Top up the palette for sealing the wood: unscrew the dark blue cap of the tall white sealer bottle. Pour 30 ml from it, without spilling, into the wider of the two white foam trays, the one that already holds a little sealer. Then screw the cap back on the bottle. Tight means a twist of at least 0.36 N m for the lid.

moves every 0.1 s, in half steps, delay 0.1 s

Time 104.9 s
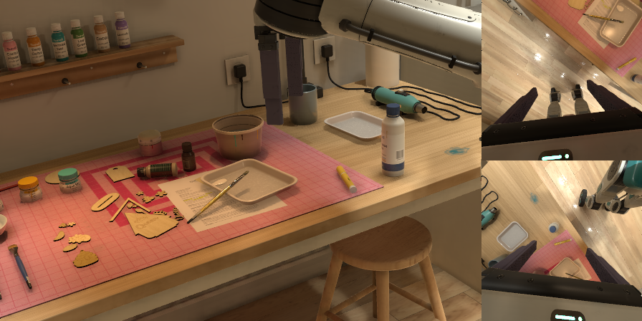C523 R570579593500600500469500405128e644523596 L512584501500600500531500595128e514525426

hold
R495508504500506500500
R487520511500514500500
R484534519499526496500
R486548525494540491500
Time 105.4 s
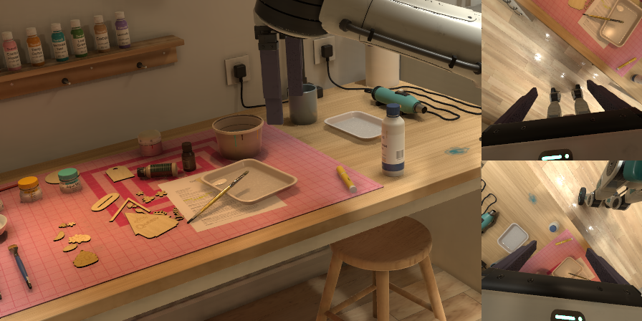C523 R568582595501600500462500408128e643522597 L512584501500600500531500595128e514525426

R494554524490548487500
R504552522489552483500
R514548518485556484500
R519544514483556485500
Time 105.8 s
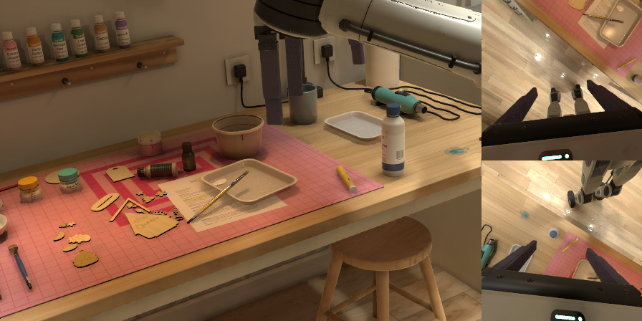C523 R568594600510599490430500428128e636520597 L512584501500600500531500595128e514525426

R524540512482554488500
R525538509480554488500
R526536507477554492500
R526536507476554492500
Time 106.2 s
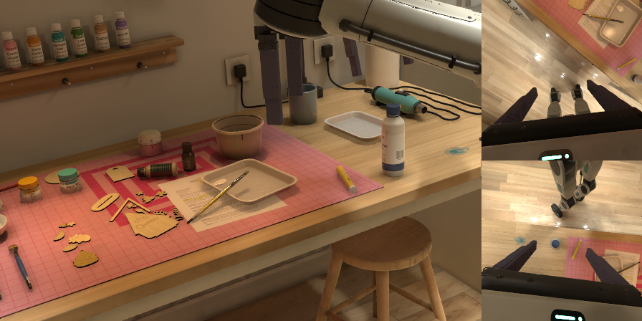C523 R573602602512595470407500464128e636525600 L512584501500600500531500595128e514525426

R528534506474554495500e534540504
R528532506475552497500e537522496
R527532504475552501500e533500491
R529532503475552501500
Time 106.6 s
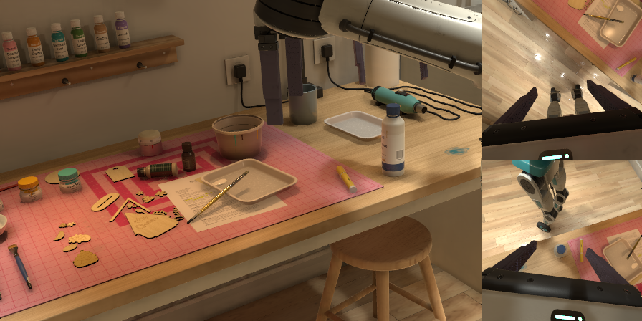C523 R579610603497586450400499505128e643534600 L512584501500600500531500595128e514525426

R530530505474552504500
R529530508475552508500
R527532509476552510500
R527530509475554514500
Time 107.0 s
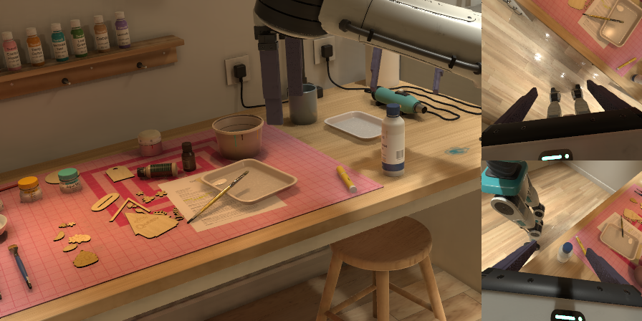C523 R585617605470574440410499544128e649530597 L512584501500600500531500595128e514525426

R527530509476552516500
R528530511478552520500
R526532511479552523500
R523532510482550524500
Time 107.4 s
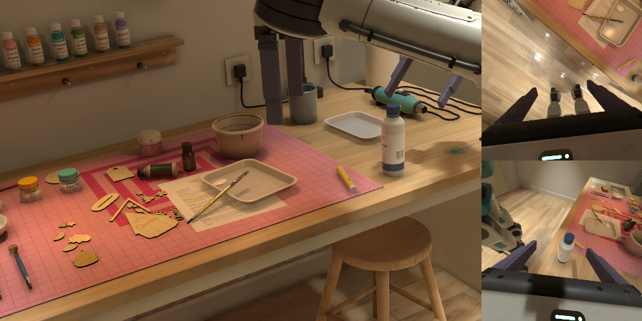C523 R591623607437557447435499576128e655531595 L512584501500600500531500595128e514525426

R518536508482544526500
R515540505482536531500
R505538502486524529500
R492532497491510521500
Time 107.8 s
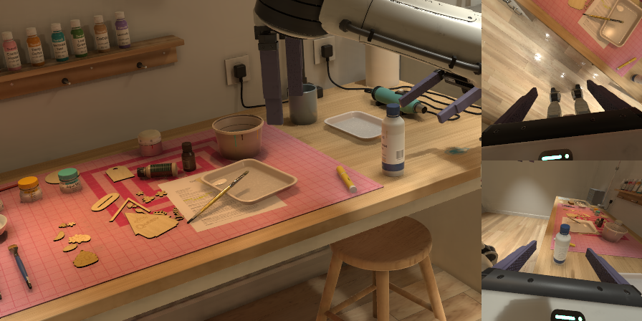C523 R595631609413534464462500592128e656540597 L512584501500600500531499595128e514525426

R489520494496502512500
R494508496
hold
hold
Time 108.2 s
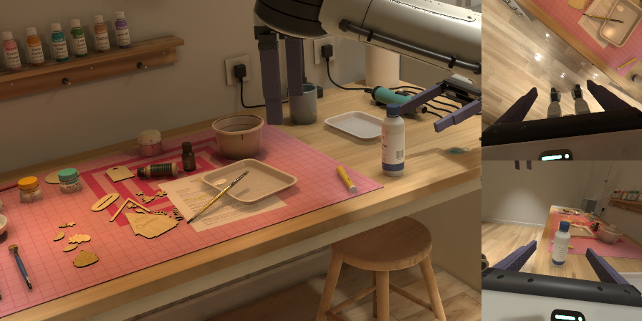C523 R593635608410526465464499593128e652549600 L512584501500600500531500595128e514525426

R490506495498500501482
R477512492
R463518487
R450520481
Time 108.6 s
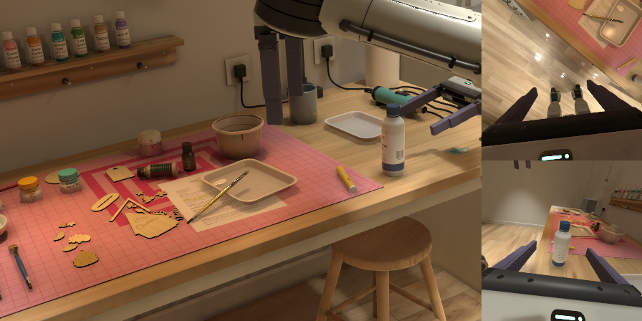C523 R590637607410525465464500593126e651550600 L512584501500600500531500595128e514525426

R440522479
R439524477
R444520479
R452516482
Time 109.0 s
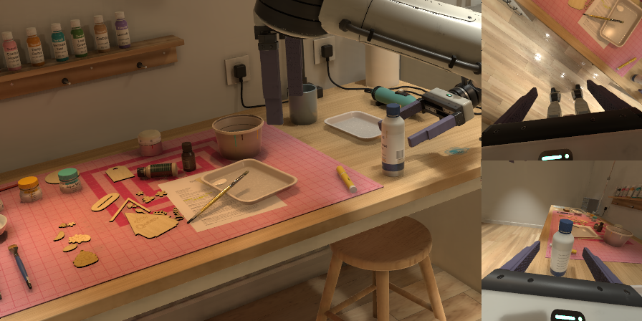C523 R577642602410525465464500593110e648554601 L512584501500600500531500595128e514525426

R465510488
R477506492
R490504497
hold
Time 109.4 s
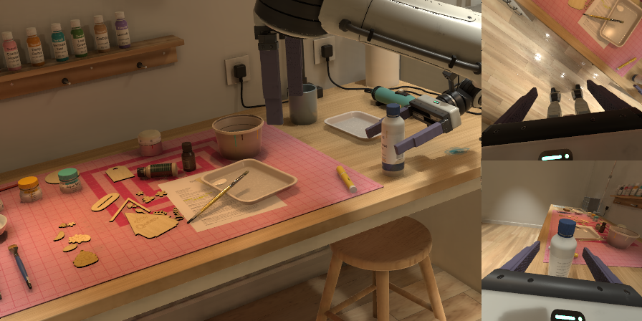C523 R570644599410525465464500593110e647556602 L512584501500600500531500595128e514525426

hold
R502500499500500500460 L500500500500500500460
R500500500500500500460 L500500500500500500460
R500500500500500500460 L500500500500500500460
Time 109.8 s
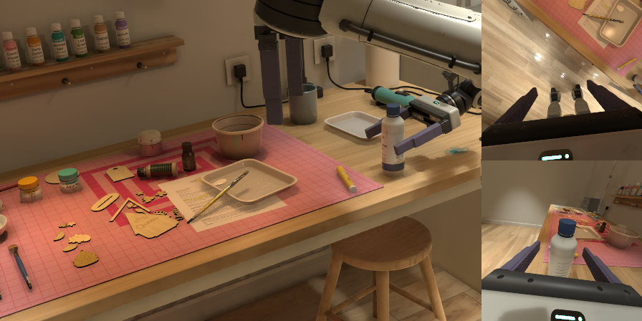C523 R570644599410525465464500593110e646556602 L512584501500600500531500595128e514525426

hold
R500500500500500500460 L500500500500500500460
R500500500500500500467 L500500500500500500468
hold
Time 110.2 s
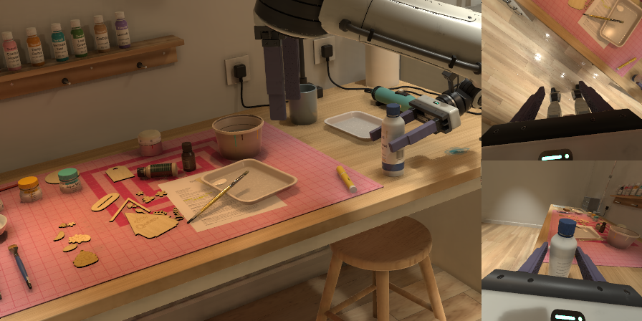C523 R570644599410526465464500593070e646556602 L512584501500600500531500595088e514525426

hold
hold
hold
R500500500500500500493
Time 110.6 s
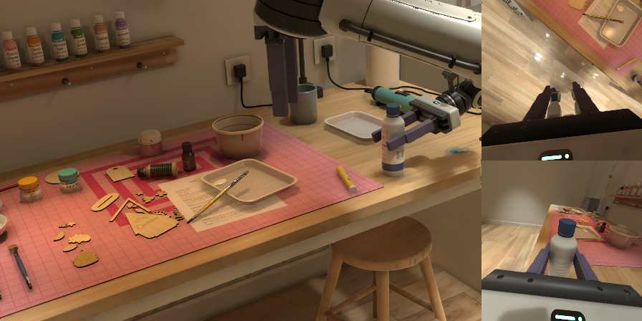C523 R570644599410525465464500593051e646556602 L512584501500600500531500595056e514525426

R500500500500500500504
R500498500
R499490498500494500500 L500502506
R497480493500488500500 L503504514500502500500
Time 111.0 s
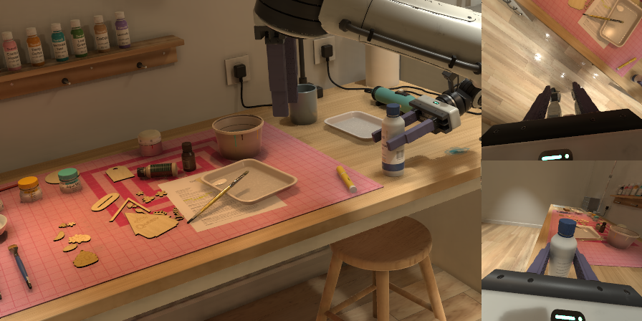C523 R570644599410526464463500593051e646556602 L512584501500600500531500595056e514525426

R490470480500480500500 L506508526500504500500
R480462465500474500500 L505510535500506500500
R464462447500470500500 L507512538500506500500
R450466434500470500500 L507514540501506502500
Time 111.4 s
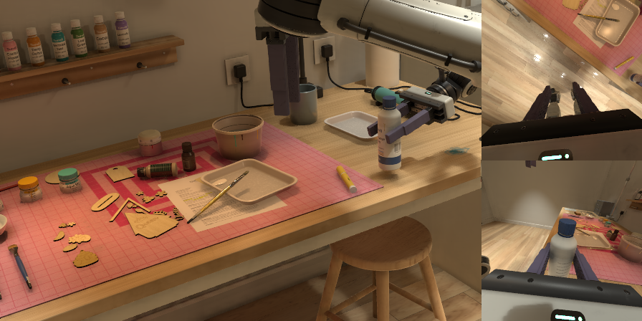C523 R567637593417526450448500586051e648554601 L513586507501600500534500594056e515526431

R445472425500472500500 L508516542501508502500
R442480424500476500500 L508516542500510500500
R440486425500478500500 L508518542500508500500
R440490425500480500500 L507518540500508500500
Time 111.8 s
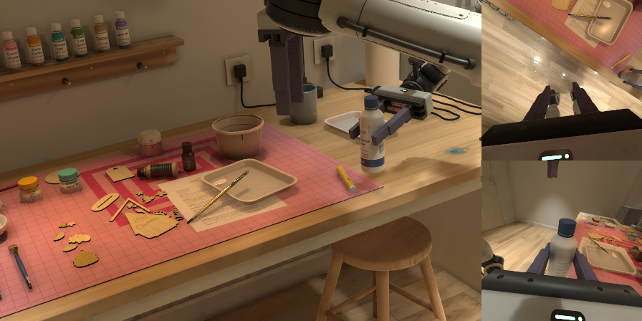C523 R554632577429526434432500573051e646555602 L515589516500600500540500592056e517528441

R440492425501484502500 L507520538503510501500
R440494425500484500500 L507524538503512501500
R440494425500484500500 L506526536500514500500
R439496427500486500500 L505528535500514500500
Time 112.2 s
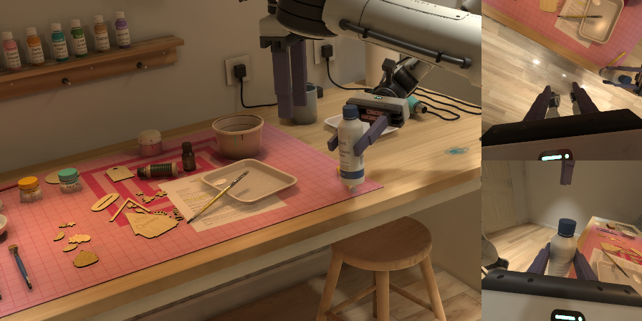C523 R541630560439526425422500563051e638561603 L516594525500600500547500588056e520532449

R441500427500488500500e443528503 L505532530501514502500
R440500425500488500500 L505534524501514502500
R438500425500488500500 L503534518502516499500
R441502427500488500500 L501534514502516499500
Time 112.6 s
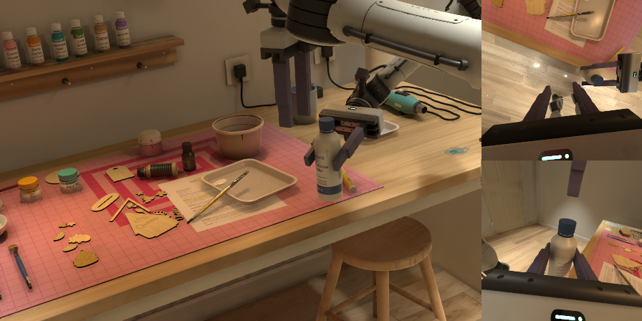C523 R528630543447526419416500555051e626568604 L517601531500600500557500582056e523536456

R442502430500490500500 L502536510500516500500
R447502437500492500500 L500538506500514500500
R460502453501494502500 L499536503501510502500
R475500469501496502500 L500530500501506502500
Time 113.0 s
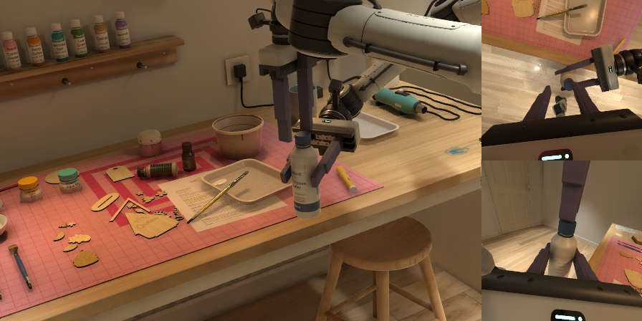C523 R516631528454526415412500548051e611574601 L517610533500600500566500575056e524541458

R488500485500498500500 L502522499
R496500495 L500516500
hold
hold
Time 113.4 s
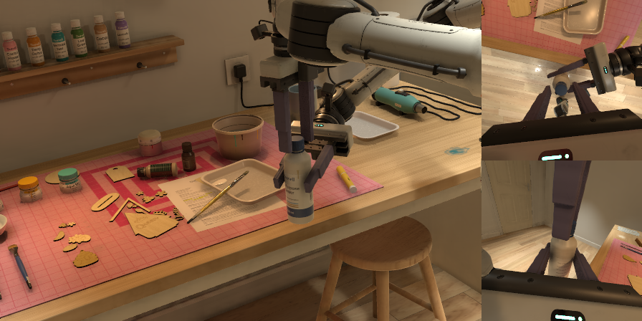C523 R513631525455526415412500547051e606576600 L517614533500600500567500574056e523543458

hold
hold
L500500500500500500467
hold
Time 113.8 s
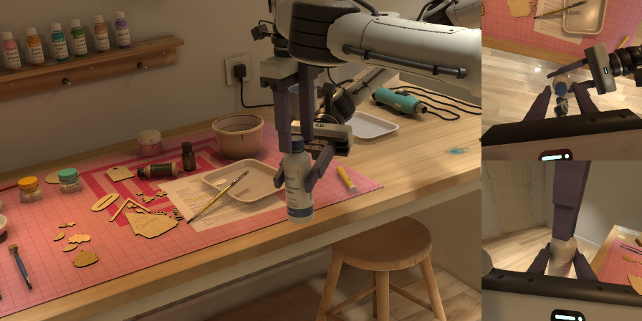C523 R513631525455526415412500547051e606576600 L517614533500600500567500574056e523544458

hold
hold
hold
L503500501
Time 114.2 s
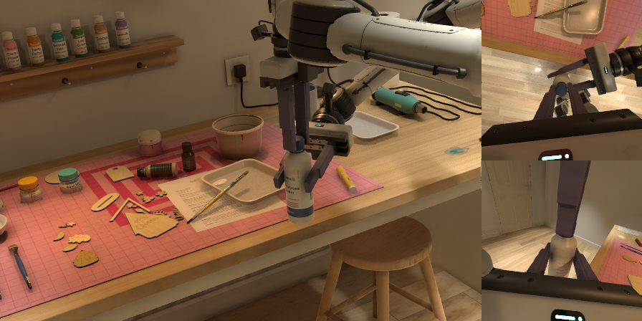C523 R513631525455526415412500547051e607576600 L517614533500600500567500574028e523544458

L503500501500498500500
L502500499500480500500
L500500500502454499494
L498500501502424499500
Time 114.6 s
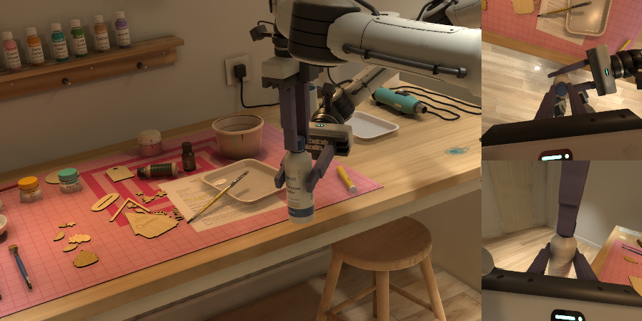C523 R514631525457525414411500545051e606576600 L517614533499600500559501580028e523543458

L500498500502402499500
L500498500502394499500
L502500499502396499500e500488500
L500500500500396500500
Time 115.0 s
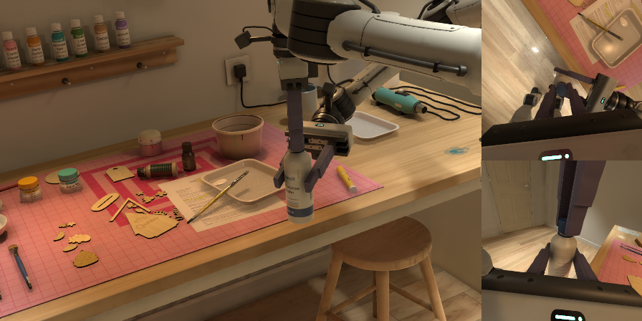C523 R513631525455526415412500547051e607576600 L517614533500600500491500600028e523543458

L500498500500396500500
L500500500500396500500
L500500500503396501500
L502498499501396502500
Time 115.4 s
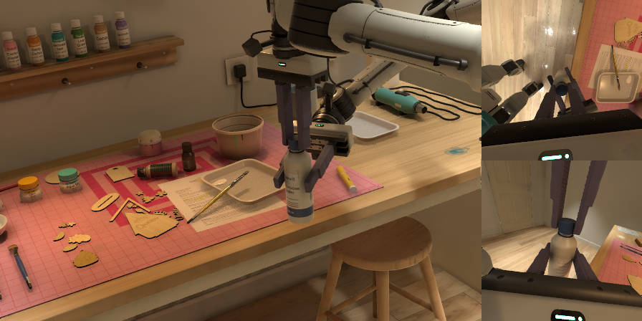C523 R513631525455525415412500547051e607576600 L517614533500600500423500564028e524540458

L500498500500398500500
L500500500500398500500
L500500500501396502500
L500498500501396502500
